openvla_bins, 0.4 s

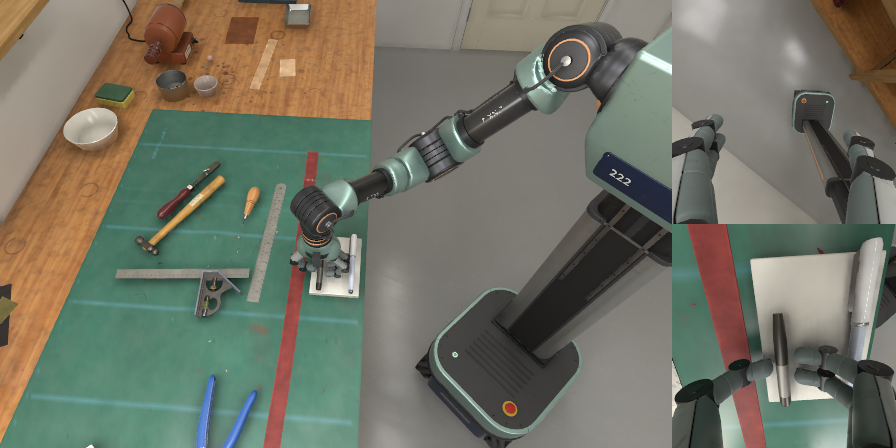R -34 106 992, 2 56 83, 100 6 -6, 20, tips 0 -19 129, 12 18 131, -12 17 130. L 580 277 472, 0 56 83, -65 -63 43, 126, tips 0 75 145, 12 -74 147, -12 -74 147. Camera 899, 0 -56 -83

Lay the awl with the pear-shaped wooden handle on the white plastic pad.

110 95 116 127 124 134 87 128 121 129 128 135 128 128 135 128 128 128 128 128 128 128 255 128 128 128 128 128 128 128 128 128
